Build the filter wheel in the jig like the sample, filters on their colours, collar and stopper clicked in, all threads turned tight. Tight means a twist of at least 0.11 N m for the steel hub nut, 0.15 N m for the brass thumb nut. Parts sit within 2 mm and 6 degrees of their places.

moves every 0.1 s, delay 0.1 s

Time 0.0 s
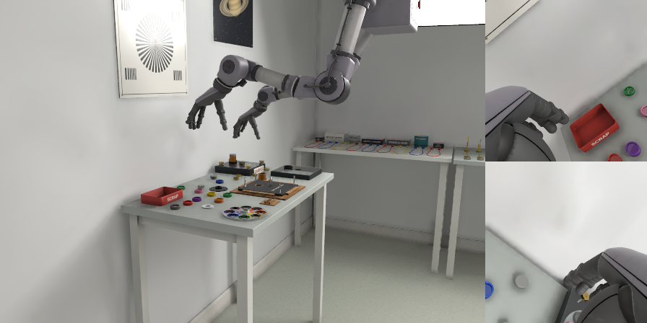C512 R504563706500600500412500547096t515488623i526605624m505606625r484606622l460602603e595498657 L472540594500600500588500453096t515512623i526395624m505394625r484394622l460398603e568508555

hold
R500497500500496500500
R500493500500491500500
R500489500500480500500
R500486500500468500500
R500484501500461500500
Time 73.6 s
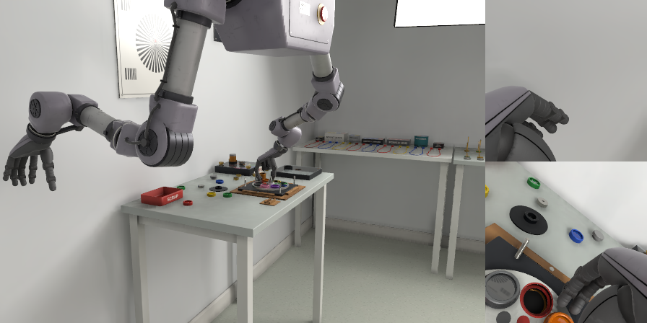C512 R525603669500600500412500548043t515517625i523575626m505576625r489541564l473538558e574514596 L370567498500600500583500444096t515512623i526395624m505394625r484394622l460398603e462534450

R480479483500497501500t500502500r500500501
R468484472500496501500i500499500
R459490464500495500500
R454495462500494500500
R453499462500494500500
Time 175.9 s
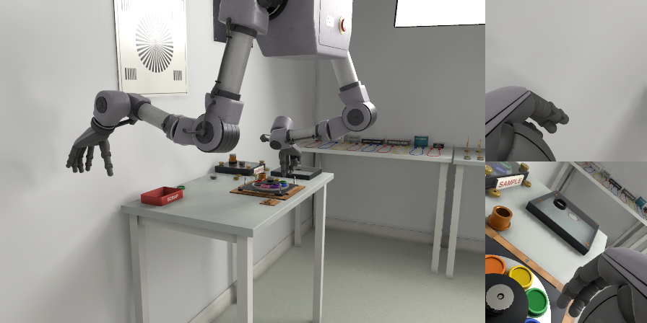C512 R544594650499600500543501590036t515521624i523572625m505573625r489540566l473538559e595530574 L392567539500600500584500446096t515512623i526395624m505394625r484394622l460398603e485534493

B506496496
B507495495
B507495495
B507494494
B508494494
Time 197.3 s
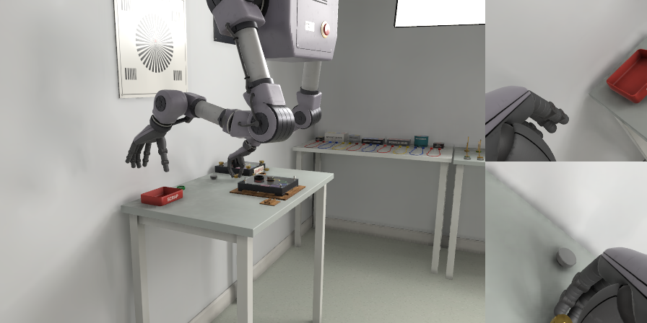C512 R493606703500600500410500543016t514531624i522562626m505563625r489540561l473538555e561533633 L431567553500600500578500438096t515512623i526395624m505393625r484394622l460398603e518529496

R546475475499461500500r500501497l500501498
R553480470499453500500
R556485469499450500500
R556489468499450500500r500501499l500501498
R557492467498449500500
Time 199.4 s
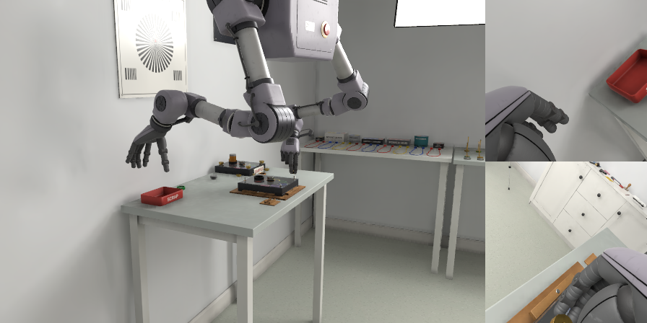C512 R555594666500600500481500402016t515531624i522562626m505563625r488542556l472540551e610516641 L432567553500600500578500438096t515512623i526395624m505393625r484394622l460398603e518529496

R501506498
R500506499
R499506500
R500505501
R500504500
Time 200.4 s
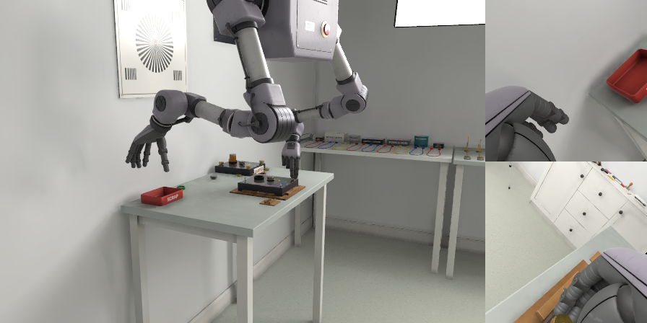C512 R555599665500600500478500402016t515531624i522562626m505563625r488542556l472540551e611516639 L431567553500600500578500438096t515512623i526395624m505393625r484394622l460398603e518529496

R501500499500557500500
R500500499500558501500
R500500499500558501500
R500500499500557501500
R500500499501552501500
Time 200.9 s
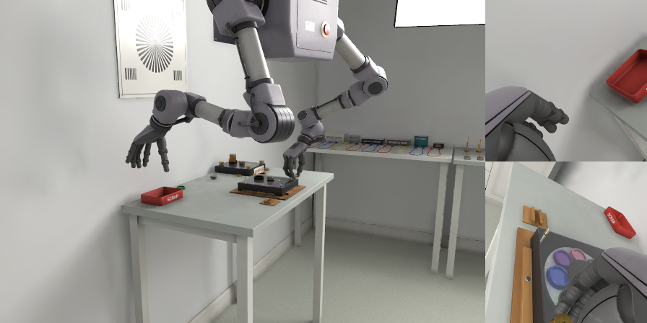C512 R555599665501600500409501459016t515531624i522562626m505563625r488542556l472540551e626501638 L432567553500600500578500438096t515512623i526395624m505393625r484394622l460398603e518529496

R500500499501548501500
R499500499501545500500
R499500500501544500500
R499500500501544500500
R499500500501546500500
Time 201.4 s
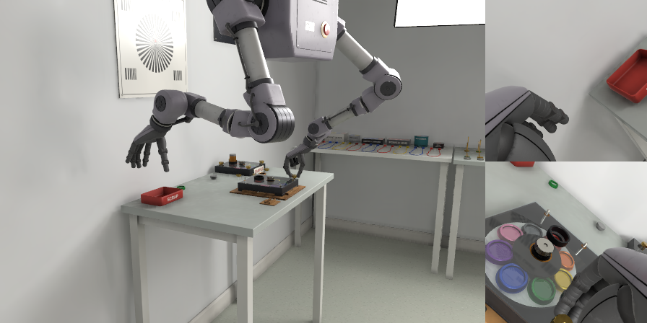C512 R555599665500600499410501543016t515531624i522562626m505563625r488542556l472540551e629506612 L432567553500600500578500438096t515512623i526395624m505393625r484394622l460398603e518529496

R499500500501548500500
R499500500501550499500
R499500500501553499500
R499500501501557499500
R499500501501558499500
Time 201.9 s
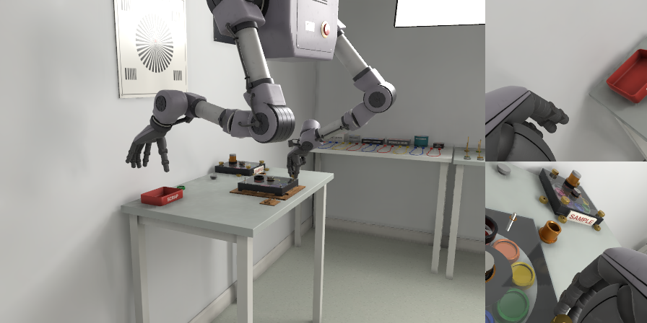C512 R554599665500600499477501597016t515532624i522562626m505563625r488542556l472540551e613517589 L432567553500600500578500438096t515512623i526395624m505393625r484394622l460398603e518529496

R499500501501559499500
R499500502500559499500
R500500502500559499500
R500500501500558499500
R500500501500547499500
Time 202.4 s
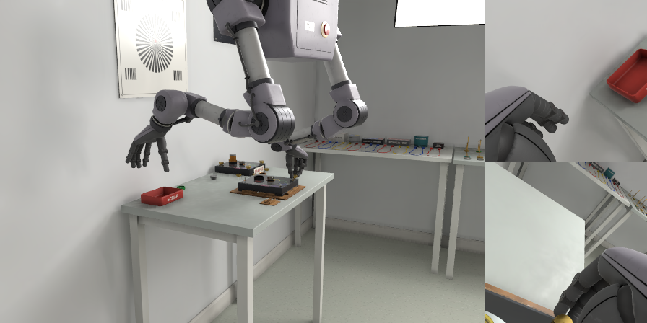C512 R554599665499600500573501568016t514531624i522561626m505563625r488542556l472540551e589530589 L432567553500600500578500438096t515512623i526395624m505393625r484394622l460398603e518529496

R499499501499525499500
R499499500499508499500
hold
hold
hold
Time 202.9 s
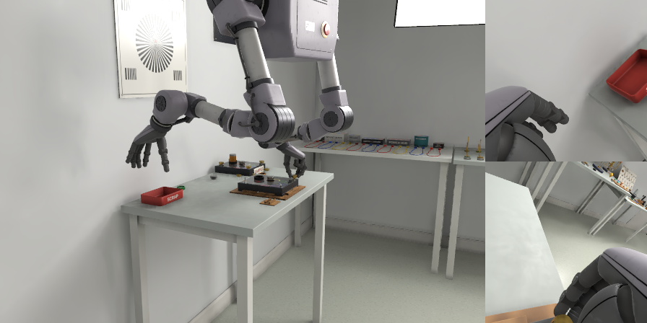C512 R554599666500600500595500531016t514531624i522561626m505563625r488542556l472540551e581534597 L432567553500600500578500438096t515512623i526395624m505393625r484394622l460398603e518529496

R500500500500498500500t502511497i500494498m500494498
R501500500500496500500t501504499i500498499m500498499
R501500500500492500500t500499500i500501500m500501500
R501499500500485500500
R500499500500469500500i500501500m500501500
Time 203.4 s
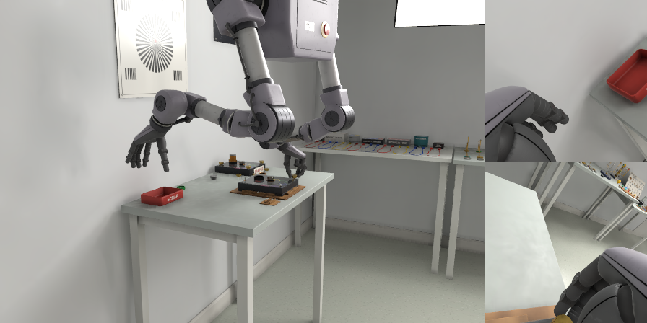C512 R554599666500600500592500540019t514530624i522562626m505564625r488542556l472540551e582533595 L431567553500600500578500438096t515512623i526395624m505393625r484394622l460398603e518529496

R500499499500453500500t500500499i500501500m500501500
R501499498500446500500t500498500i500503500m500503500
R501498499500444501500t499497500i500503500m500503500
R500499500500444501500m500502500
R500499499501444501500t500499500m500499500
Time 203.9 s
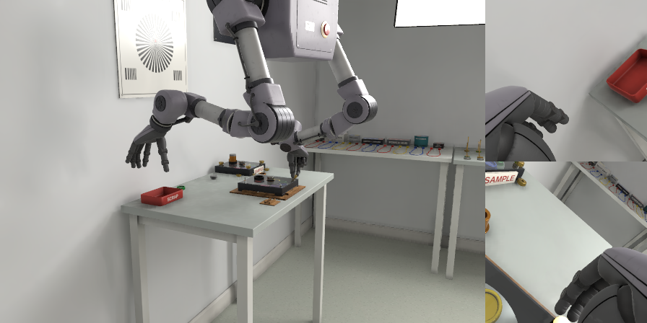C512 R554598666501600499529501596025t514527624i522565626m505567625r488542556l472540551e598525586 L432567553500600500578500438096t515512623i526395624m505393625r484394622l460398603e518529496

R500500498500442501500m500499500
R501500498500444501500t500501500i500502500r500499503l500499502
R501499500500447501500t501501500r500499505l500499504
R501499500500451501500i500501500r500499505l500499505
R500499500500454501500r500499506l500499505
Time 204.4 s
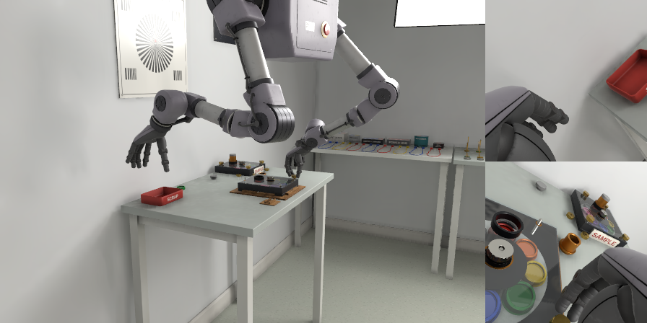C512 R554598665501600500436500576025t515527624i522567626m505566625r488541560l473539553e621513596 L432567553500600500578500438096t515512623i526395624m505393625r484394622l460398603e518529496

R500500500499455501500r500499505l500499504
R500500500499457500500l500499503
R501500500499456500500l500499502
R501499499499454500500r500500501
R500498500499450500500
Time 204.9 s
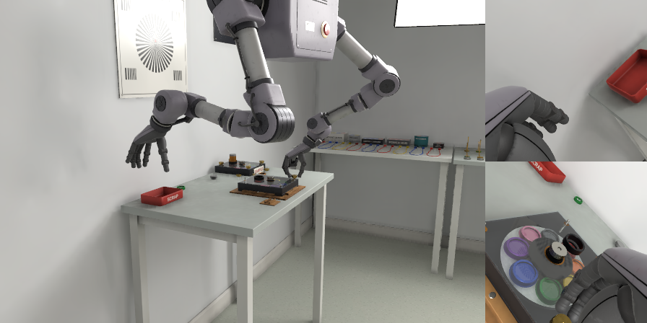C512 R555599665501600501400501505025t515527624i522567626m505566625r489540565l473538559e630502623 L432567553500600500578500438096t515512623i526395624m505393625r484394622l460398603e518529496

R500499500498447500500
R499499500498445500500
R500499500498443500500
R500499500498442500500
R500500501499443499500
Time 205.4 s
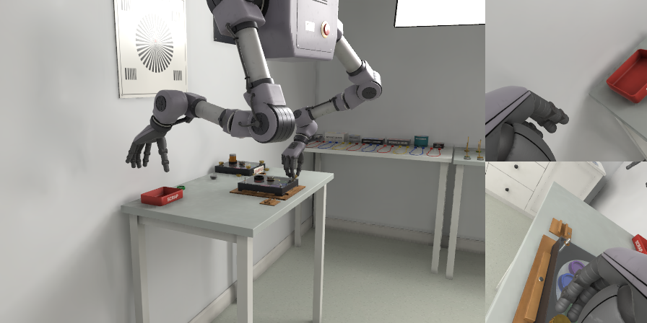C512 R555598665500600501440501420025t515527624i522567626m505566625r489540566l473537559e621506640 L432567553500600500578500438096t515512623i526395624m505393625r484394622l460398603e518529496

R500501501499443499500
R500502500499443499500
R499501500499456498500
R499500499499478498500
hold
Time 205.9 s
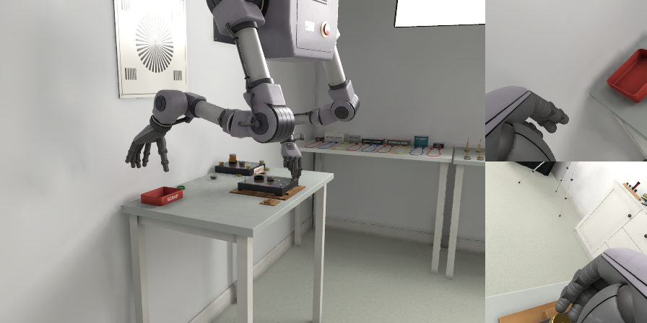C512 R555599665499600500526500403025t515527624i522567626m505566625r489540566l473537559e598526633 L431567553500600500578500438096t515512623i526395624m505393625r484394622l460398603e518529496

hold
hold
Rt500503500i500496500m500497500
Rt500505500i499494500m500495500
Rt500505500i499494500m500495500
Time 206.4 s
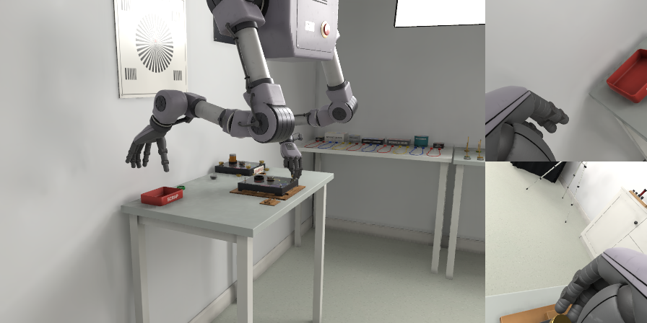C512 R555599665500600499528499404022t515528624i522565626m505565625r489540566l473537559e595527632 L432567553500600500578500438096t515512623i526395624m505393625r484394622l460398603e518529496

R500500500t500499500i499494500m500495500
Rt500503499i500498499m500499499
Rt501508498i500497499m500498499r500500499l500500499
Rt501513497i500496498m500497498r500500497l500500497
Rt501513497i500494498m500495498
R500500500501512500500m500494498r500500497l500500497
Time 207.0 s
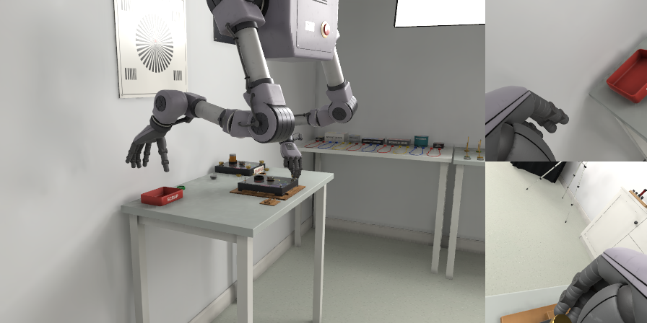C512 R555599665500600499528499404017t515530624i522562626m505562625r489540564l473537557e595527632 L432567553500600500578500438096t515512623i526395624m505393625r484394622l460398603e518529496

R500501500501535500500r500500497l500500498
R500500499500552501500l500500498
R500500499500558501500r500500497l500501498
R500500499500559501500
R499500499500559501500r500501497l500501498
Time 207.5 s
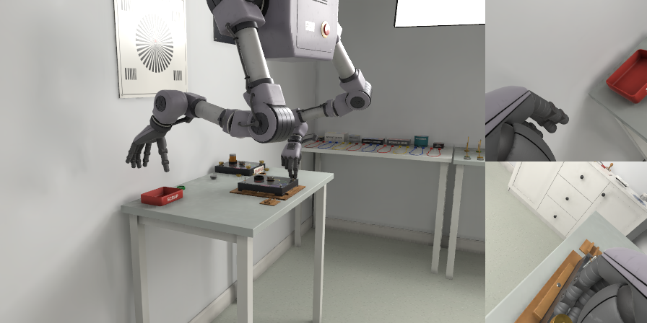C512 R555599665501600501446501416016t514530624i522561625m505562625r489540559l473538554e616511640 L432567553500600500578500438096t515512623i526395624m505393625r484394622l460398603e518529496

R499500500500559501500
R499501500500559501500
R499501500500556501500t502512497r500501498l500501499
R499500500501551501500
R499500500501547501500
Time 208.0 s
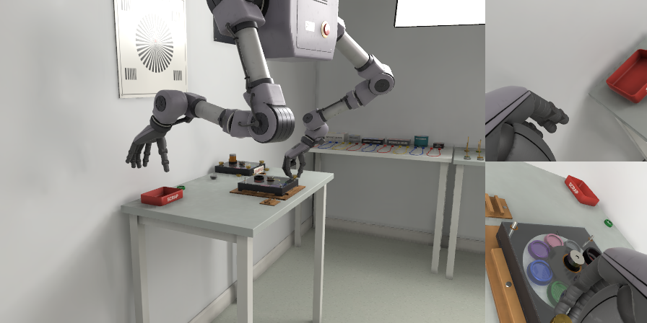C512 R555599665501600499400501502016t515530624i522561625m505562625r488542556l472539552e630501628 L432567553500600500578500438096t515512623i526395624m505393625r484394622l460398603e518529496

R499500500501544501500
R499500500502544500500
R499500500502543500500
R499500500501545500500
R499501501501546500500
